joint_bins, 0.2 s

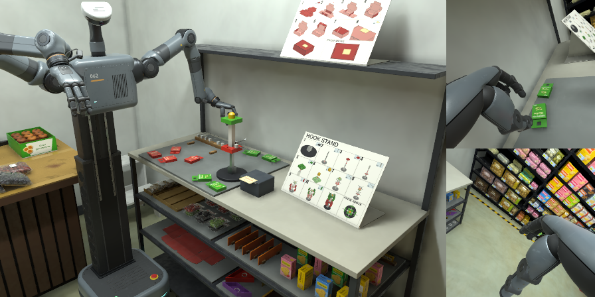R joints 1 122 16 124 100 -57 46, 524 -303 520, 0 0 -100, 100 0 0, 96, tips 17 -13 122, 29 106 123, 6 107 125, -18 107 121. L joints 12 123 -102 113 110 52 25, 201 677 204, 39 2 -92, -71 -63 -31, 22, tips 16 -20 124, 26 -73 125, 6 -43 74, -13 -40 67. Torso joints 858. Base. Camera 1685 -734 806, -69 63 -35, 67 74 -1

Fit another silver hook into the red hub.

129 128 128 128 128 128 128 255 128 128 128 128 128 128 128 128 128 128 128 128 113 103 110 99 101 163 146 58 128 128 128 128 128 128 128 128 128 128 128 128 128 128 128 128
